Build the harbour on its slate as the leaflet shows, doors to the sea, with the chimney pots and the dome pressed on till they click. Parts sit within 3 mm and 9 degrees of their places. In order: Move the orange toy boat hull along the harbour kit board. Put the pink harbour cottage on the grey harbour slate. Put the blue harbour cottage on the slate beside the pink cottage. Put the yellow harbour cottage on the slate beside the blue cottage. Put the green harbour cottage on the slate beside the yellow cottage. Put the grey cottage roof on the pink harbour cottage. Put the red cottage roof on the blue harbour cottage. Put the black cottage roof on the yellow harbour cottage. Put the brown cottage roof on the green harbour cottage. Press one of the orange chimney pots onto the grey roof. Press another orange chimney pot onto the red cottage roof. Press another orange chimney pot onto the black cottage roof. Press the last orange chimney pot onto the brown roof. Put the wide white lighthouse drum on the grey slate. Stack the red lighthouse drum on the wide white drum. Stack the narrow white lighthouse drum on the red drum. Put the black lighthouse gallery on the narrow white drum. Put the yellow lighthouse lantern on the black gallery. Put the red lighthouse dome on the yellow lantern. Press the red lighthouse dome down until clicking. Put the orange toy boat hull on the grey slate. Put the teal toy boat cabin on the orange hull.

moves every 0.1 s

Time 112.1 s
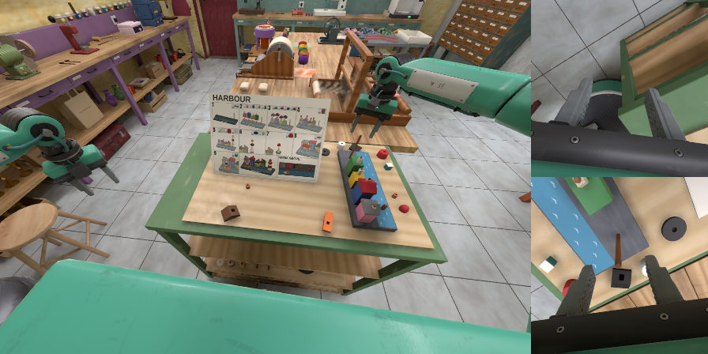C549 R593599395500600499412500547057e626537308 L376610336500600500573500569059e341552249

R531511543502511500500
R528524537502511499500
R523537529501510499500
R516544519501510499500
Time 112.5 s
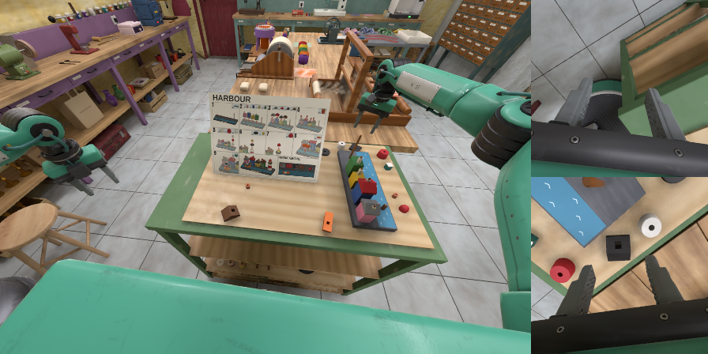C549 R604609412499600499421500561057e612547319 L376610336500600500573500569059e342552249

R510545510501509499500
R505536503501506500500
R502523500501504500500
R501510499
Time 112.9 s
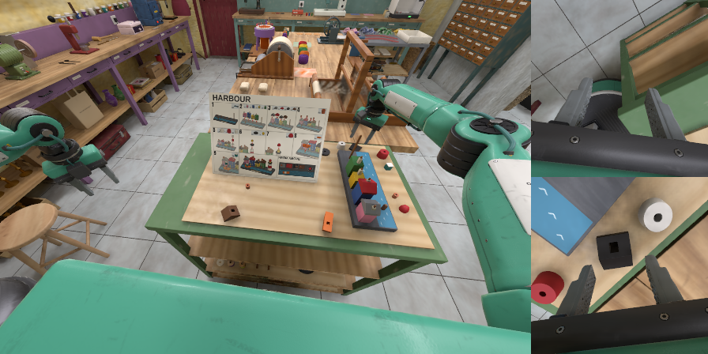C549 R606625415499600500427499569057e607556321 L376610336500600500573500569059e341552249

R501504498
hold
hold
R501507495
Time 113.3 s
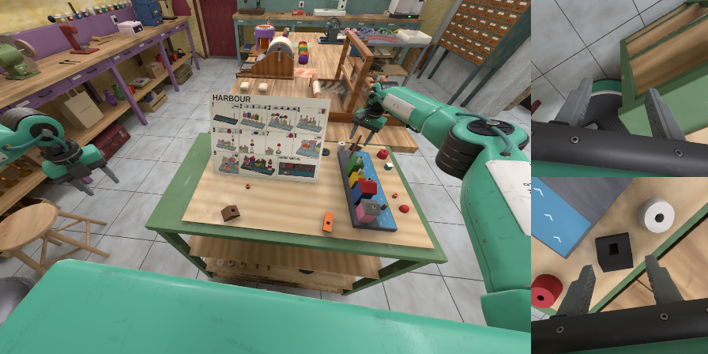C549 R606626415500600500427499569057e607557322 L376610336500600500573500569059e342552249

R502515493500501500500
R502518495
R502516498
R500512498
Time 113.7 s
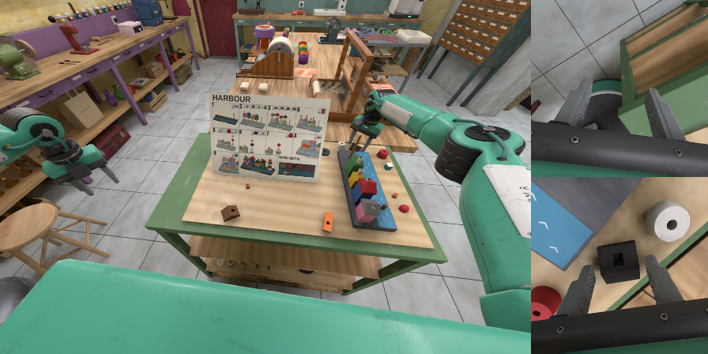C549 R607633413500600500428500569057e608560321 L376610336500600500573500569059e341552249

R500507498500500500460
R501503498500500500460
R501502498500500500460
R501501498500500500490
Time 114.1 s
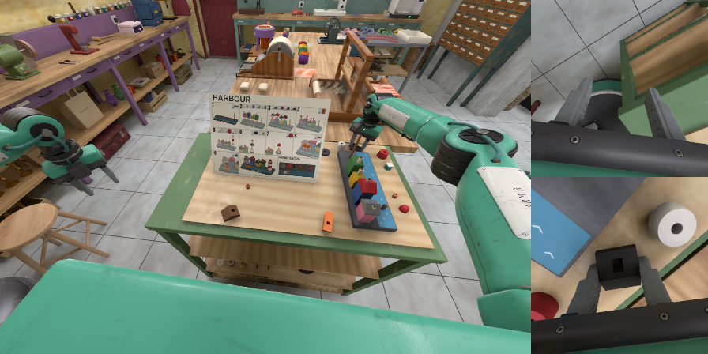C549 R607635413500600500428500570041e607562321 L376610336500600500573500569059e342552249

R501501498500500500490
R501501498500500500490
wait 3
R501492498500502500500
R501483498500505500500
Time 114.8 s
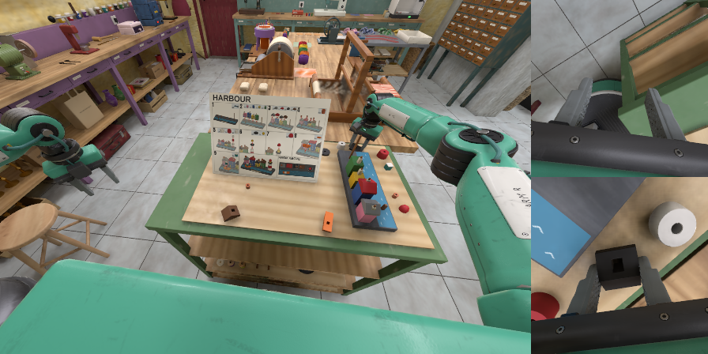C549 R607634413500600500429500570041e608561321 L376610336500600500573500569059e342552249

R500476498500511500500
R500475497500515500500e501484500
R501476497500517500500
R500475497500518500500
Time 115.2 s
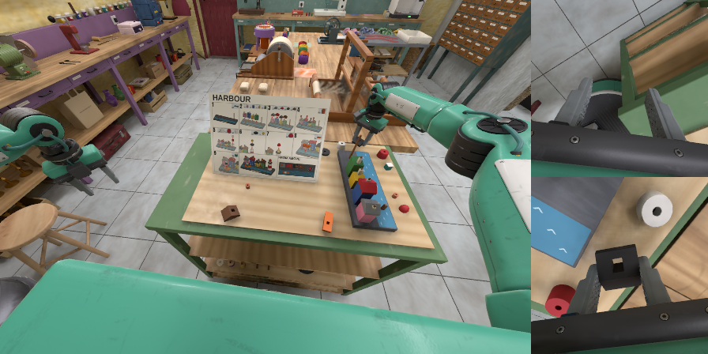C549 R607624413500600500445500583041e610554320 L376610336500600500573500569059e342552249

R500475496500518501500
R501475495500518501500
R501475494500519500500
R500476493500519500500
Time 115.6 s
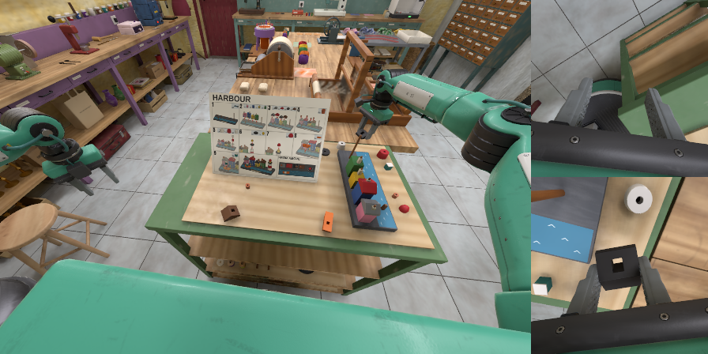C549 R607614412500600500470500595041e613547318 L376610336500600500573500569059e341552249

R501476492499518501500
R502477490499518501500
R501478488500518500500
R501479486500518500500
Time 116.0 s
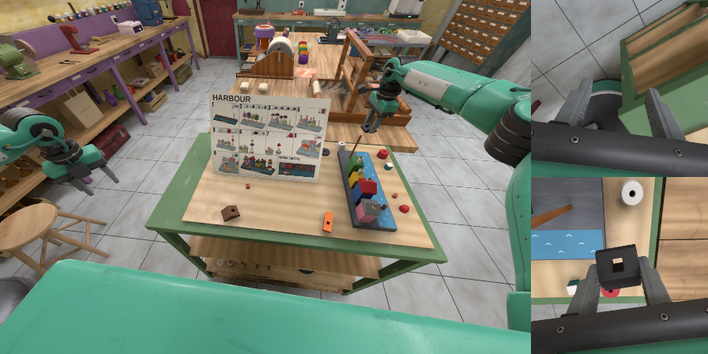C549 R607604408500600500498500600041e617541315 L376610336500600500573500569059e341552249

R501481483500518500500
R501484480500518500500
R501489477499518501500
R501493475499518501500
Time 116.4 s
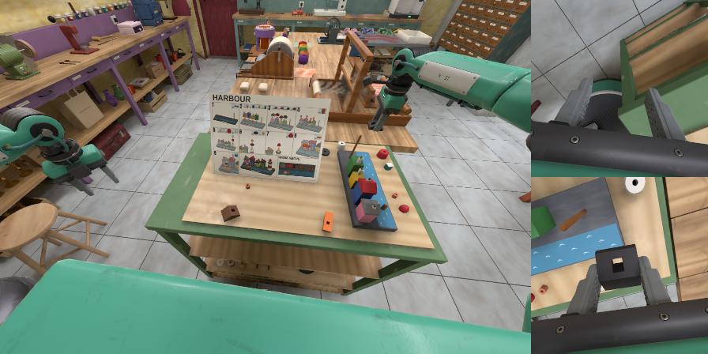C549 R607597401500600500525500597041e625536308 L376610336500600500573500569059e342552249

R501496475500519501500
R500498475500519500500e516492483
R499499474499518500500e514492484
R497500474499518501500e513494485
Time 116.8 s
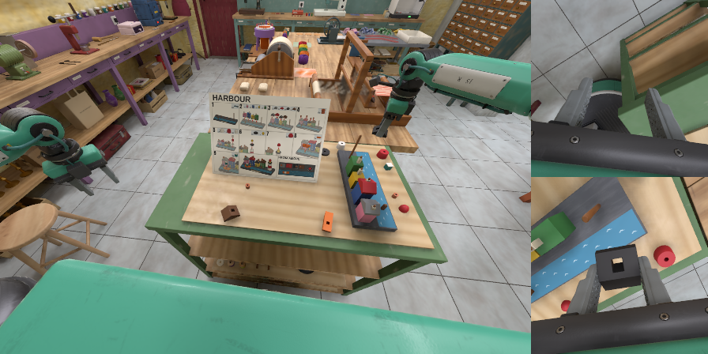C549 R607596390501600500551499586041e633532300 L376610336500600500573500569059e341552249

R495500475500518501500
R494500476499518500500
R492499477499518500500
R490499477500519500500
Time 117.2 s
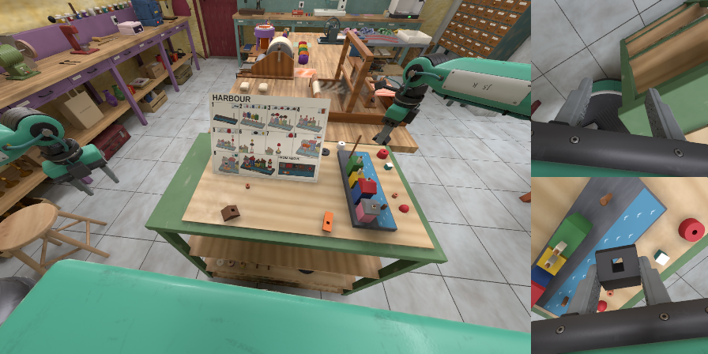C549 R604596380501600500573500569041e639529294 L376610336500600500573500569059e341552249

R489499477500519500500
R487499478499518501500
R486499479499518501500
R485499480500518500500
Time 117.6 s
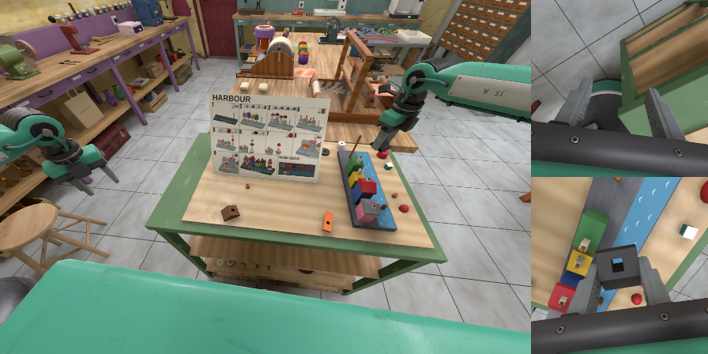C549 R598596371500600500589500545041e642528289 L376610336500600500573500569059e341552249

R485500481500518500500
R484500481499519500500
R484501481499519500500e499493498
R484503482500518501500e499494498
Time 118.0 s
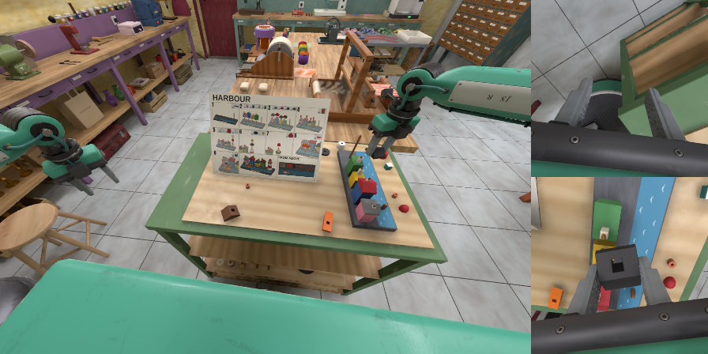C549 R591597363501600500598499518041e643525287 L376610336500600500573500569059e341552249

R486506484500517501500
R489510486499516500500
R493511490499513500500
R496510494500509500500
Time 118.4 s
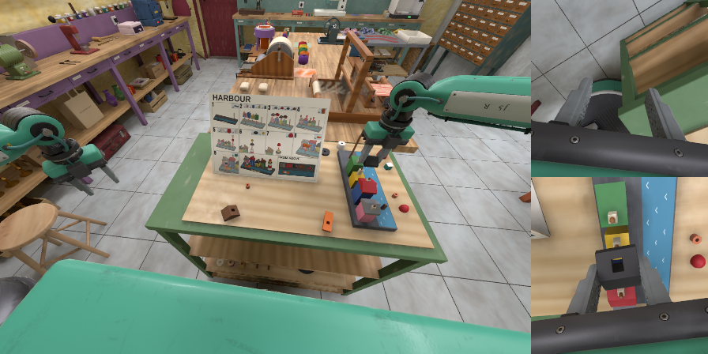C549 R586600358501600500600499495041e643525287 L376610336500600500573500569059e341552249

R499508497500505500500
R500506499500503500500
R501505499
R501504499
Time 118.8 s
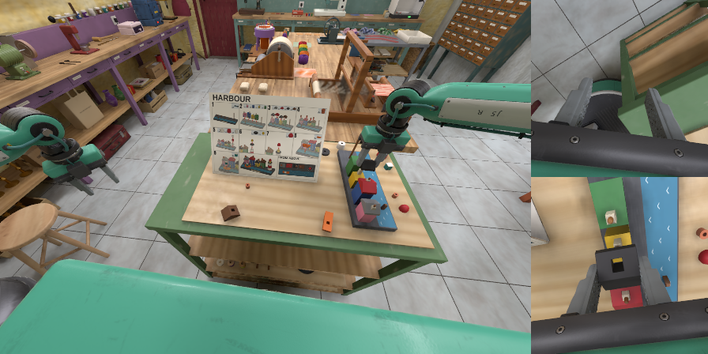C549 R585604357501600500599499489041e643526287 L376610336500600500573500569059e341552249

R501502499
hold
hold
R500505499
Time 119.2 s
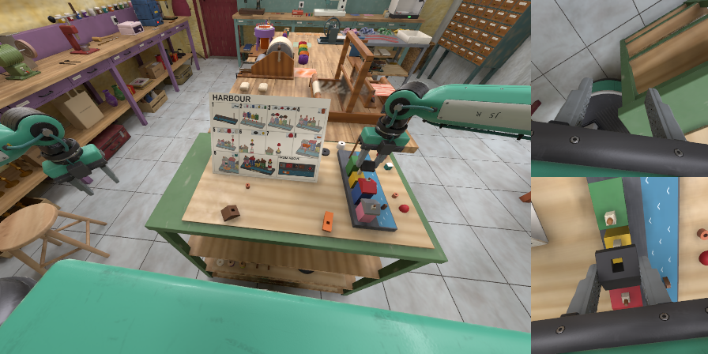C549 R585604357501600500599499489041e643526287 L376610336500600500573500569059e341552249

R500511498500500499500
R501513499
R501511499
R501508499
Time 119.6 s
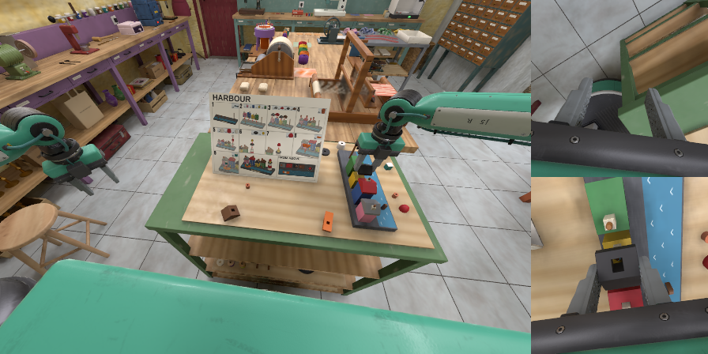C549 R585610357502600499599498489041e643528289 L376610336500600500573500569059e341552249

R501506499
R500505499
R500504499
hold
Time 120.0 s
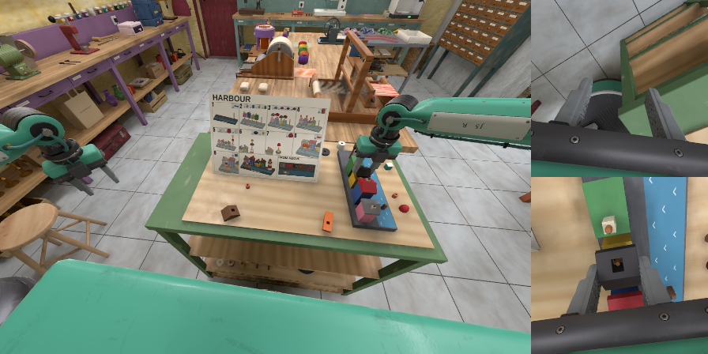C549 R585612357502600499599498489041e642529289 L376610336500600500573500569059e341552249

R501500499
hold
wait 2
R501504499
R501509499e498500503
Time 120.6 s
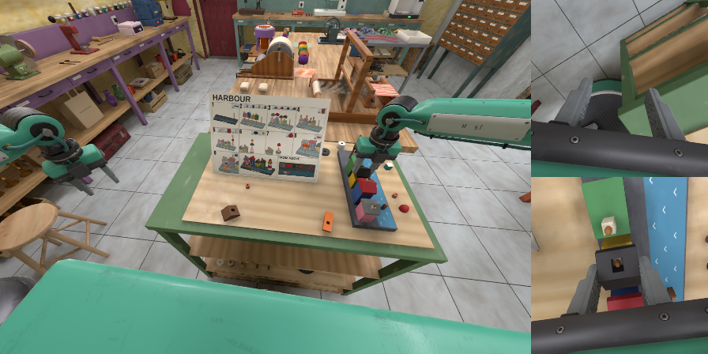C549 R585613357502600499599498489041e643530290 L376610336500600500573500569059e341552249

R501510499e497500504
R500507499e498503504
R500504499
R501502499500500500511
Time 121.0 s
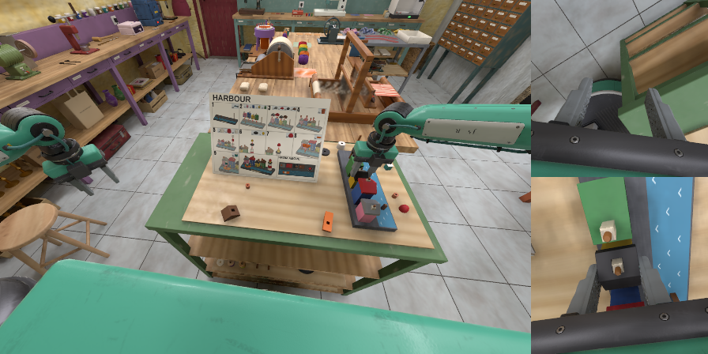C549 R585617358502600500599498489041e642530291 L376610336500600500573500569059e341552249

hold
hold
hold
hold
hold
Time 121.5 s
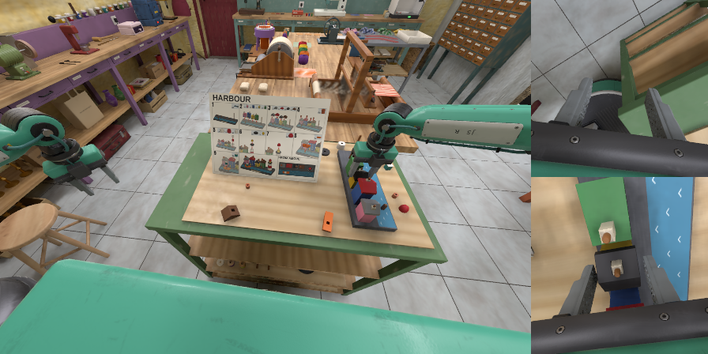C549 R585617358502600499599498489052e642531291 L376610336500600500573500569059e341552249

R500488498
R499476498500499500500
R490472496501492500500
R480475493500486500500
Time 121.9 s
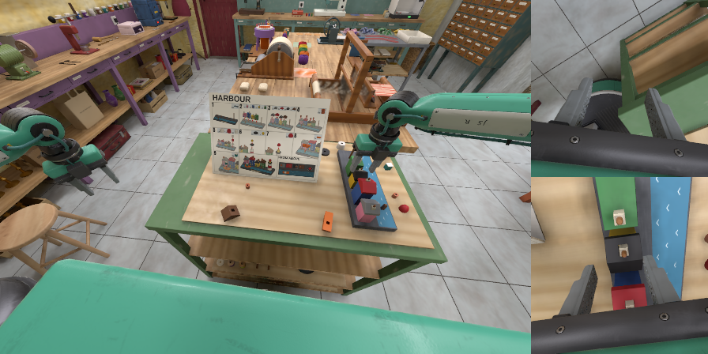C549 R582608357502600500600498497052e642528289 L376610336500600500573500569059e341552249

R470484491500483500500
R465493490500481500500e485493515
R463498490500481500500e483494517
R463499490500482501500e482496518
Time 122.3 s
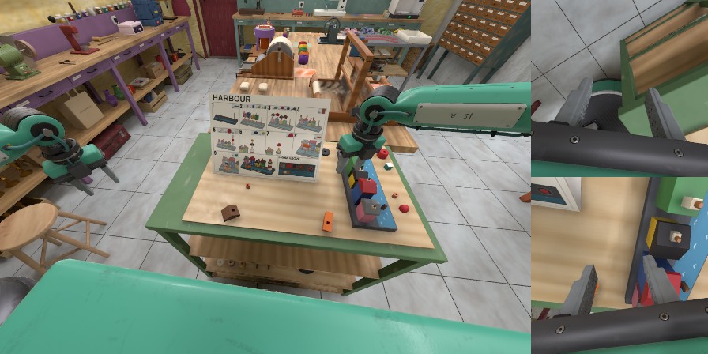C549 R567605353502600500597498525052e636524294 L376610336500600500573500569059e342552249

R463500488500482501500
R463499488500482500500
R463499489500482500500
R462500490500481501500
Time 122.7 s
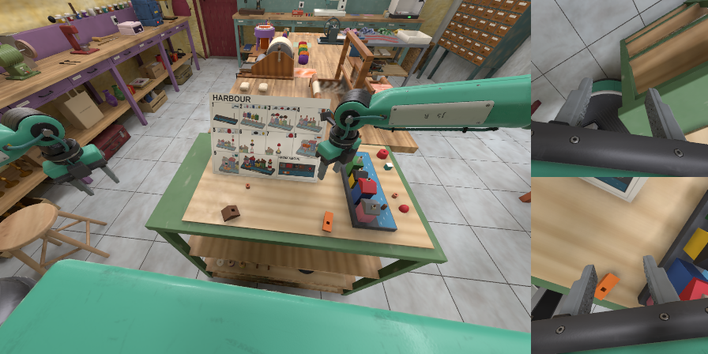C549 R550605348502600501586498551052e628523302 L376610336500600500573500569059e342552249

R463500489500481501500
R463499489500482501503e475497518
R463499489500482500500
R463499489500482500500
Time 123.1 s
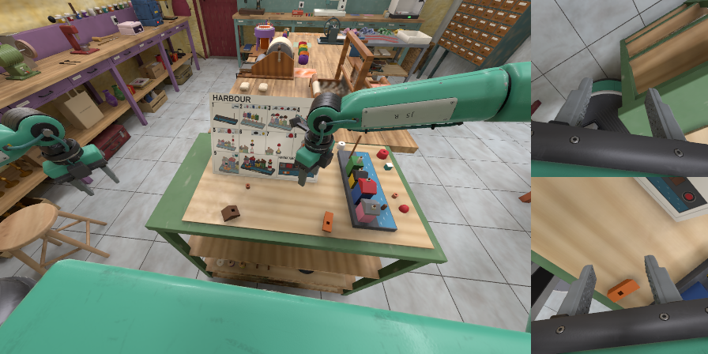C549 R533605344502600501569498573055e617522310 L376610336500600500573500569059e342552249

R463500489500482501500
R463500490500482501500
R464499490500482501500
R464499489500482501500e468500514
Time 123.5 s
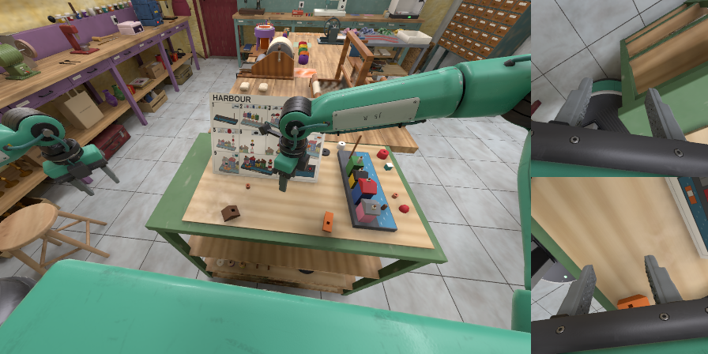C549 R516605339501600500546499589055e605523317 L376610336500600500573500569059e342552249

R462499489500481500500
R463499489500482500503
R463500489500482501500
R463500490500482501500
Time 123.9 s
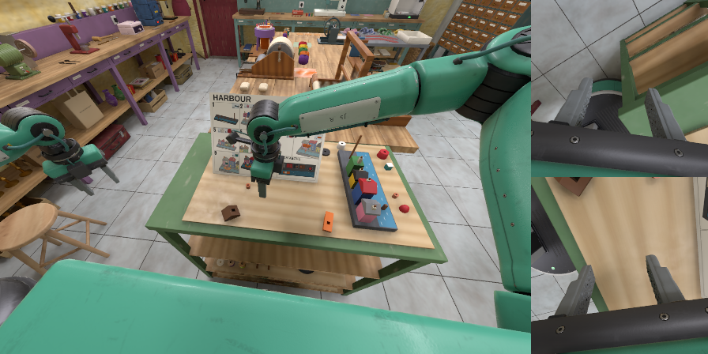C549 R502605336501600500523500597058e591524323 L376610336500600500573500569059e342552249

R463501490500481501500
R463503490501482501500
R465508489501482500500
R467513490500482500500e464511507
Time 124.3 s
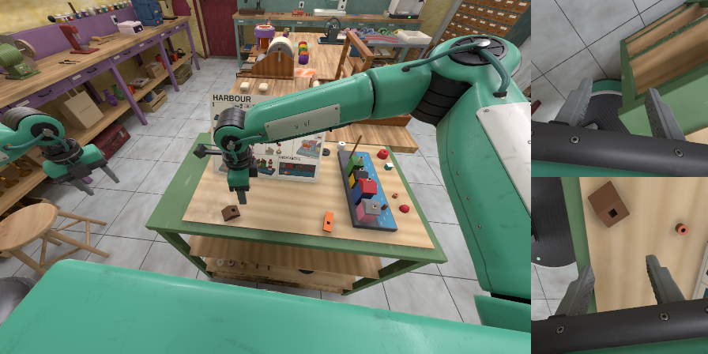C549 R483608331501600501492499600058e575527326 L376610336500600500573500569059e342552249

R470520492500482501500
R475526493500482501500
R484529494500483500500
R491530496500484500500
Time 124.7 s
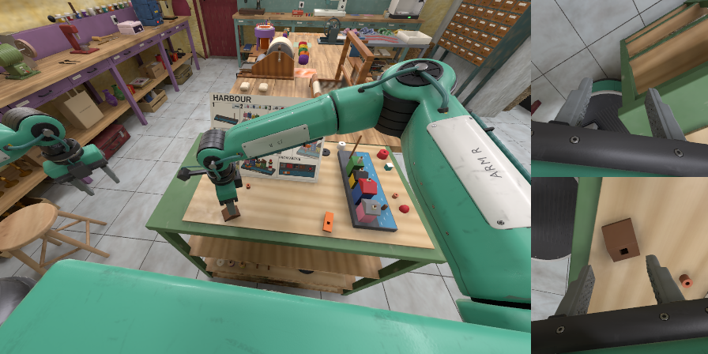C549 R474620328501600500466500594058e563535329 L376610336500600500573500569059e342552249

R496524497500489501500
R500516499500494501500
R501507499
R501501499
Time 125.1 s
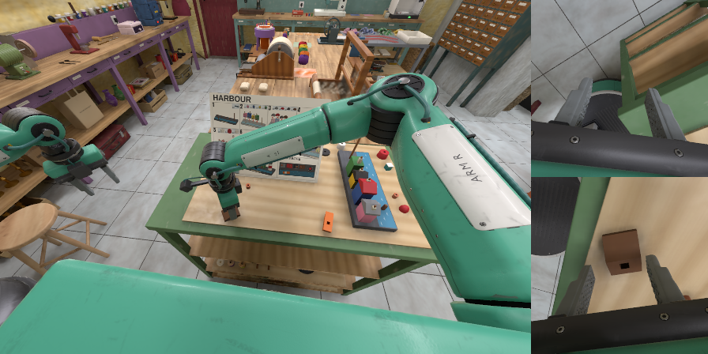C549 R473626328500600500458500591058e562540330 L376610336500600500573500569059e342552249

hold
hold
R499506501
R497514502
R498516501501500500500
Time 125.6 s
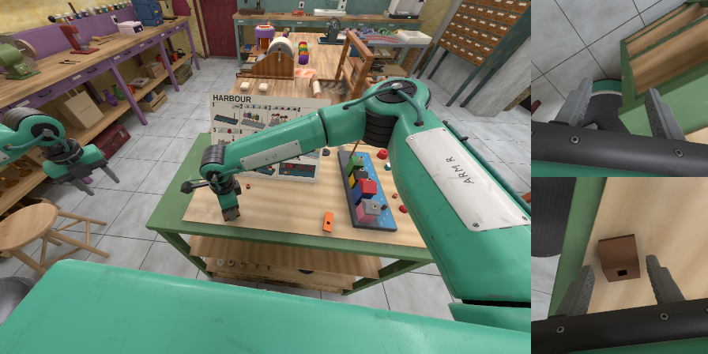C549 R472630329500600500458500591058e560542330 L376610336500600500573500569059e342552249

R500514500
R501510500
R501506499500500500460
R501503499500500500460
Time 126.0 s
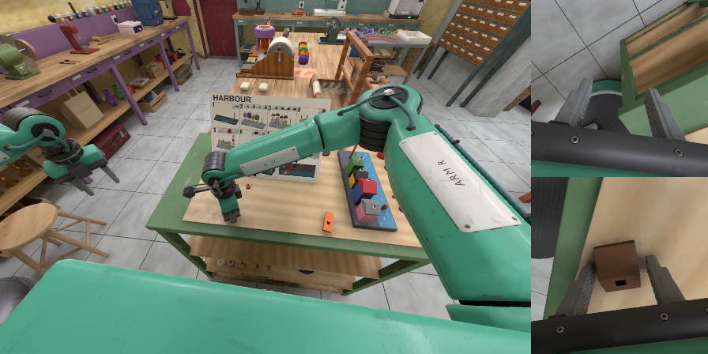C549 R472635329500600501458500591058e559545330 L376610336500600500573500569059e342552249

R501502499500500500460
hold
R501499499
hold
